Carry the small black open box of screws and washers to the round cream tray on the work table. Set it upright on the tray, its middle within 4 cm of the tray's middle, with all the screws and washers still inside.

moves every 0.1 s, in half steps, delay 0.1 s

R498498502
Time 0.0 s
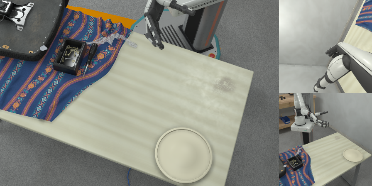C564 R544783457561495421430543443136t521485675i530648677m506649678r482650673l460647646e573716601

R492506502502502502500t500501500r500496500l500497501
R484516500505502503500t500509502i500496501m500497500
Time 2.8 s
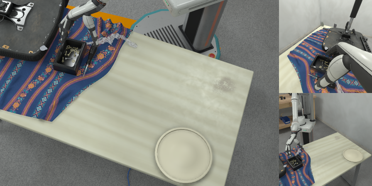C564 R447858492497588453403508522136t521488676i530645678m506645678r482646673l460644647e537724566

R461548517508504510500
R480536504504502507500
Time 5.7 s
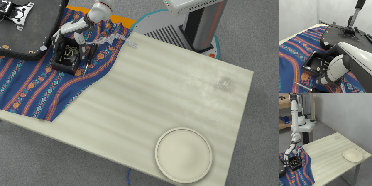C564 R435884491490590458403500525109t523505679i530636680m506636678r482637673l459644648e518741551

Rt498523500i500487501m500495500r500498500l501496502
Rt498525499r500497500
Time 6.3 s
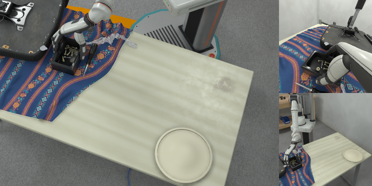C564 R435884491490590458403500524107t524505678i530634679m506634678r483634673l460643648e519741550

Rt497529499
R500496502
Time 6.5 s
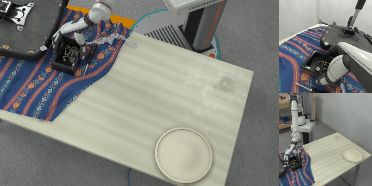C564 R435884491490590458403500524107t524505678i530634679m506633678r483633673l460643648e519741550

R500486502
R500470502
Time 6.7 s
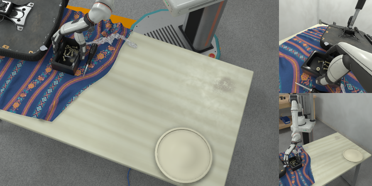C564 R435884491490590458403500524107t523505678i530634679m506633678r483633673l460643648e519741551

R502446500l502496502
R509430494
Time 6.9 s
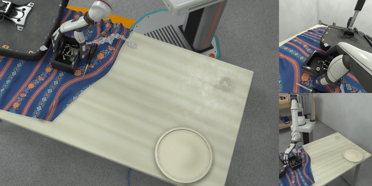C564 R435880491490590458403500525107t521505678i530634679m506634678r483633673l460641649e520740552

R524426480500498502500i500483501r500495501l501497502
R543434466500494502500
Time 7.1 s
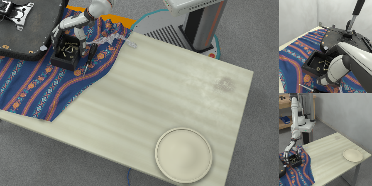C564 R436872490489590458403500525107t520506678i530634679m506634678r482634672l462639650e524736554

R562448449500492500500t502529499m500492500l499500500
R572462439500492498500l499497502
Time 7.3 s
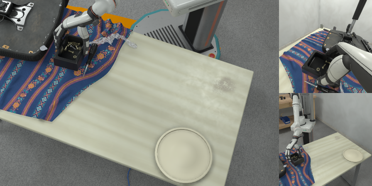C564 R442866485490590458403499522107t520506678i530634679m506634678r482633673l462637651e529732556

R577478433500490498500
R581488431500488500500r500496500l500501500
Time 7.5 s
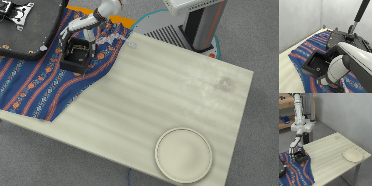C564 R450863478491590457402500520107t521505678i530634679m506634678r482633673l461636651e534730555

R579494433500488500500l500498501
R577496433500488498500
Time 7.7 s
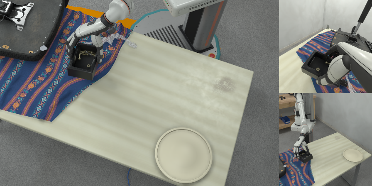C564 R459862470493590458401499516107t521505678i530634679m506634678r482633673l461636652e538729553

R577498433500488498500r500496500l500499500
R579498433500488500500t501530499l500499500
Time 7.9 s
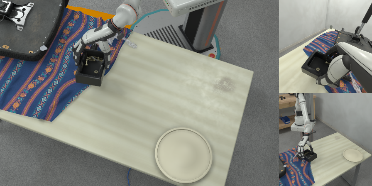C564 R467862462495590458401500512107t521505678i530634679m505634678r482633673l461634652e541729551

R579496433500486500500
R579496433500486498500i499483501r500496500l500502499
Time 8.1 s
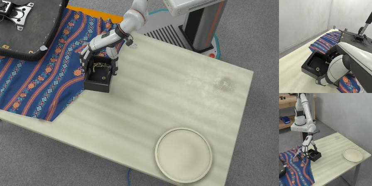C564 R476862455496591458400499507107t523505678i530634679m505633678r482632673l461633653e544730548

R577496433500486498500
R577496433500486500500
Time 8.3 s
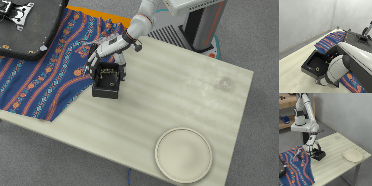C564 R485862447499591458400500502107t523505678i529633679m505633678r482632673l461633653e547731545

R577496433498486498500
R578496435498486498500
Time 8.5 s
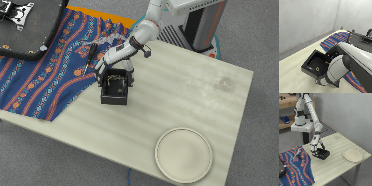C564 R494862439500591458400499497107t523505678i529634679m505633678r482632673l461633653e549732542

R577496433500486500500t498531498
R579496433500486500500
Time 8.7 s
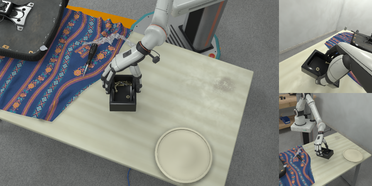C564 R502862432503591458400499492107t523505678i529634679m505633678r482632673l461633653e552733539

R577498433500486498500
R579496431498486498500
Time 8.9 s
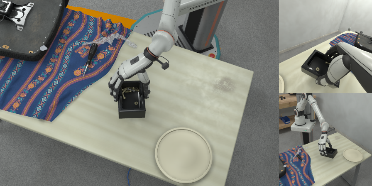C564 R511862424505591459401499487107t522505678i529633679m505633678r482632673l461633653e555735536

R577496433498486500500
R577496433500486500500
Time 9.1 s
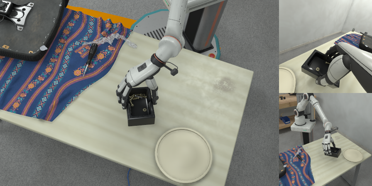C564 R520863416507591459402500482107t522505678i529633679m505633678r482632673l461633653e558738532

R575494434500488498500
R577494433498488498500
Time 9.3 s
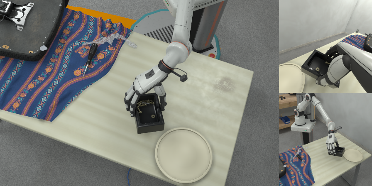C564 R530863407510591460403500476107t522505678i529633679m505633678r482632673l461633653e562742527

R579496433498488500500
R577498433500488500500
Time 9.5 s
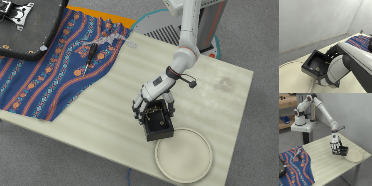C564 R537863401511591460404500473107t522505678i529633679m505633678r482632673l461633653e564744525

R577498433500490500500
R576502436498490500500
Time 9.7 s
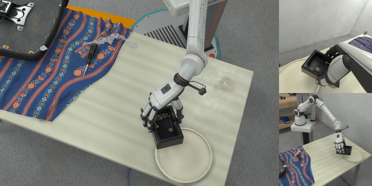C564 R546863393512592462405500469107t522505678i529633679m505633678r482632673l461633653e567749521

R572510439498492498500t498531499m501493499r501496500l499503499
R567518442498492498500
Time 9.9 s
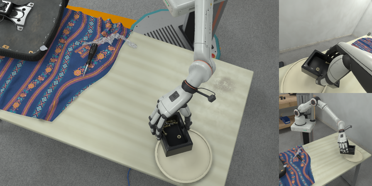C564 R554864386514592462406500466107t522505678i529633679m505633678r482632673l461633653e570754518

R558528448498494500500
R545534461498496500500m501493500l500498501
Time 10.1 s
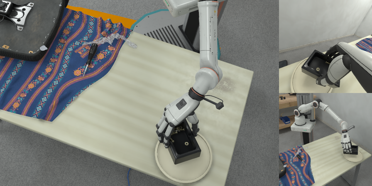C564 R562867379515592463407500463107t521505678i529633679m506633678r482632673l460636652e573761514

R529540475
R515540486
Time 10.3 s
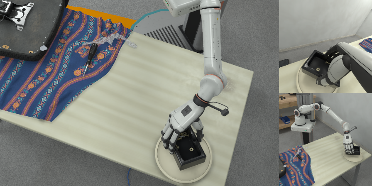C564 R567871375515592463408500462107t521505678i529633679m506633678r482632673l460635652e575768510

R503530497
R500516502
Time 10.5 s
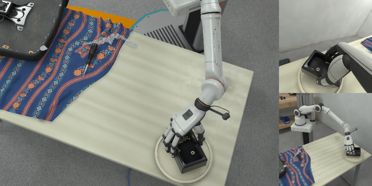C564 R568876374515592463408500462107t521505678i529633679m506633678r482632673l460634652e576773508

hold
R498502502
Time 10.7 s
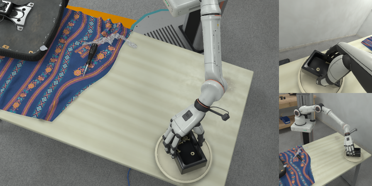C564 R568877374515591462408500462107t521505678i530633679m506633678r482632672l461634652e577774508

Rt501531499
hold
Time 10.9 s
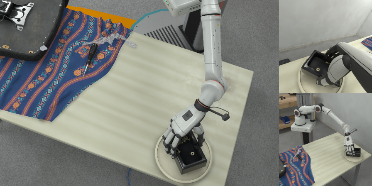C564 R568877374515591462408500462107t521505678i530633679m506633678r482632672l461634652e577774508

hold
R498502500504500501500
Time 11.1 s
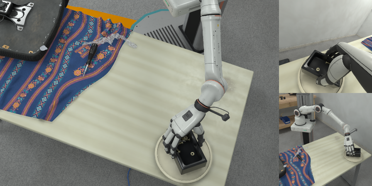C564 R568877374515591463408499462107t521505678i530633679m506633678r483632672l461634652e577774508

R500504498509500502500
R501504496509500502500
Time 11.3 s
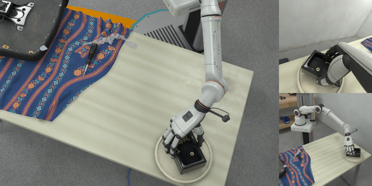C564 R568878374514593465408499462107t521505678i530633679m506633678r483632672l461634652e577776507

R501504496509500504500
R501504496509500504500
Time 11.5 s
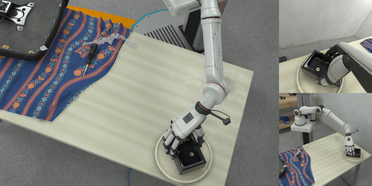C564 R568879373512594469408500462107t521505678i530633679m506633678r483632672l461634652e577779506

R502504498507500503500
R500504500t501531499r500496500l499499500
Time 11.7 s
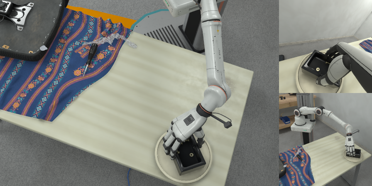C564 R568880373511596473408500462107t522505678i530633679m506633678r483632672l461634652e578783505

R500506502
R498508502
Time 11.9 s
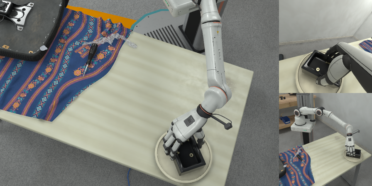C564 R568880373510596473408499462107t522505678i530633679m506633678r483632672l461634652e578785505

R500512502500500498500r500499500l498502499
R500498502500500500500
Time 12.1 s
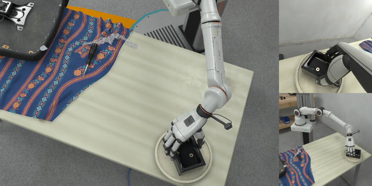C564 R568880373510596474408499461107t523505678i530633679m506633678r483632672l461633652e578786505

hold
hold
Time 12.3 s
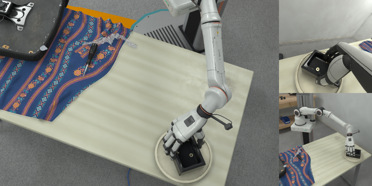C564 R568880373510596475408499461107t523505678i529633679m506633678r482632672l461634652e578786505

hold
R500498502498500498500
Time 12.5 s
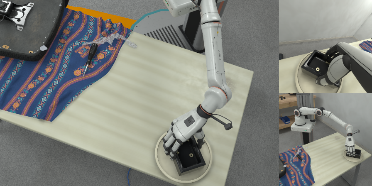C564 R568880373510596474408499461107t523505678i529633679m506633678r482632672l461634652e578786505

hold
Rt498530500i500483502m500494500
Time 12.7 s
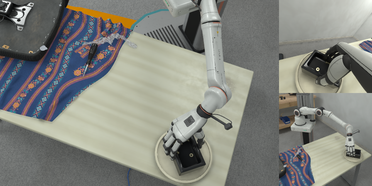C564 R568880373510596474408499461107t523505678i529633679m506633678r482632672l461634652e578786505

Rt499514501i500492501m500497500r500499500l499501500
Rt500499500i500500499m501500500r500501500l500501500
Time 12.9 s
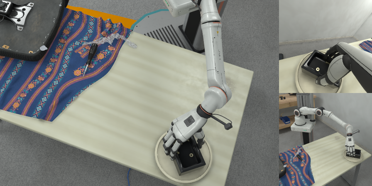C564 R568880373510596474408499461107t523505678i530634679m506633678r482632672l461634652e578786505

Ri500501500m500501500
Rt500499500i500502500m500502500r500502500l500501500
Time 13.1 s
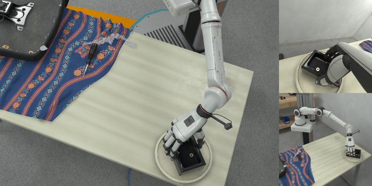C564 R568880373510596474408500461110t523503678i530635678m506634678r482633672l461634652e578786505

Rt500499500i500502501m500502500r500503500l500503499
Rt500497500i500503500m500503500r500504500l500503499
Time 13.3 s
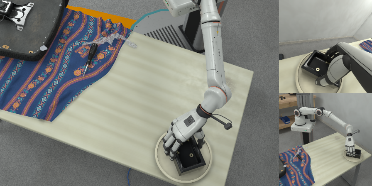C564 R568880373511596474408500461112t523502678i530636678m506635678r482634672l461635652e578785505

Rt499493500i500504500m500505500r500508500l500507497
Rt499493500m500505500r500506500
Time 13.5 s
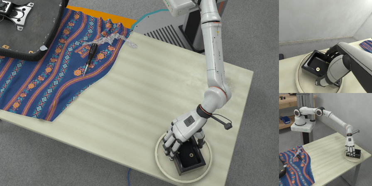C564 R568880373511596474408500461116t523500678i530638679m506637678r482637672l461637651e578785505

R500498502500500498500t499495499l500503498
Rt499496499i500501500m500502500r500502500l499502499
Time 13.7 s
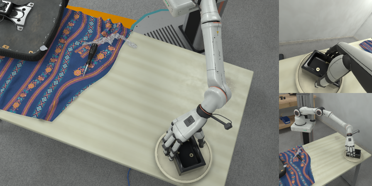C564 R568880373511596474408500461124t522495678i530641678m506640678r482641672l461640649e578785505

R498490502t499492498i500506499m500507500r500507500l499506497
R499480504i500505500
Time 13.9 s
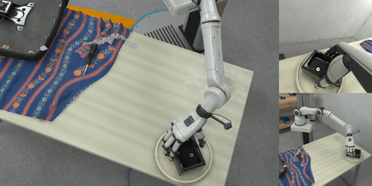C564 R568880373511596474408500461127t522492677i530641678m506641678r482643672l461639650e578785505

R497460507t500495499i500504499r500504500
R495442513
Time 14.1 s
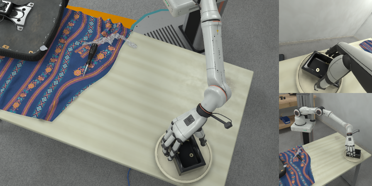C564 R568878373511596473408500461136t521487676i530646678m506647678r482648672l460645647e578784505

R494426518
R491424525
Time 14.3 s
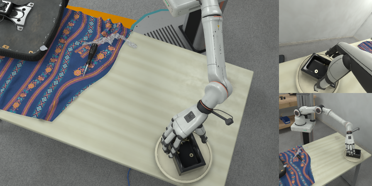C564 R567870374511596473408500461136t521486676i530643679m506647678r482648672l460646647e577779506

R490428527
R488432527
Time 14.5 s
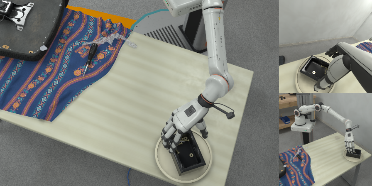C564 R566860377511596473408500461136t521486676i530643679m506647678r482648672l460646647e576767511

R491444525
R494462520
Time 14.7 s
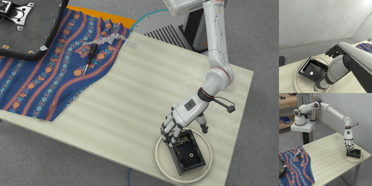C564 R565855379511596473408500461136t521486676i530643679m506647678r482648672l460646647e576764512

R496480511
hold
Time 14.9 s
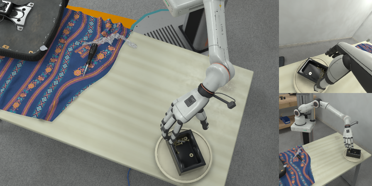C564 R565852381511596473408500461136t521486676i530643679m506647678r482648672l460646647e575760514

R498496502
hold
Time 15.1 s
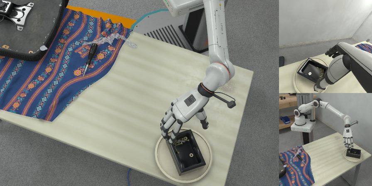C564 R564852381511596473408500461136t521486676i530643679m506647678r482648672l460646647e575760514

hold
hold
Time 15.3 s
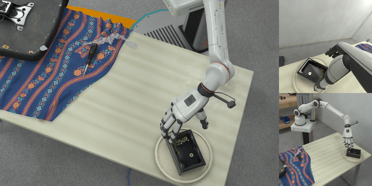C564 R564852381511596473408500461136t521486676i530643679m506647678r482648672l460646647e575760514

hold
hold
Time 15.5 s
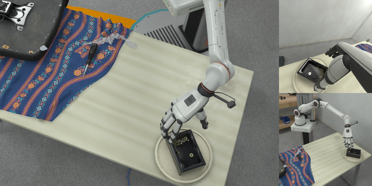C564 R564852381511596473408500461136t521486676i530643679m506647678r482648672l460646647e575760514

hold
hold
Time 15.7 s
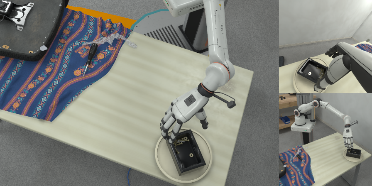C564 R564852381511596474408500461136t521486676i530643679m506647678r482648672l460646647e575760514

done
